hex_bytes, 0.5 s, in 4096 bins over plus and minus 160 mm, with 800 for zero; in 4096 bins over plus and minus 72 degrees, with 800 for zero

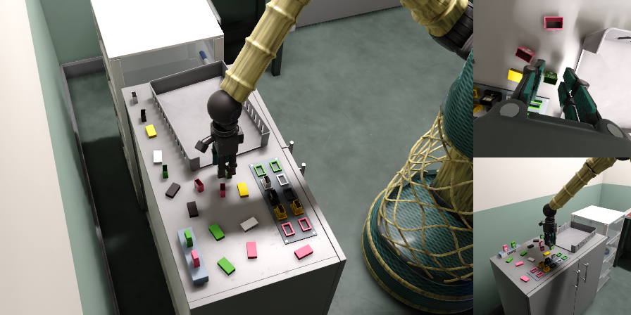R -14 1212 954, -1 100 0, -31 0 95, 36. Base. Camera 1264, 1 78 63, 100 -2 0

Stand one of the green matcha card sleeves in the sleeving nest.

7FB8028C9800800800AD4800800800
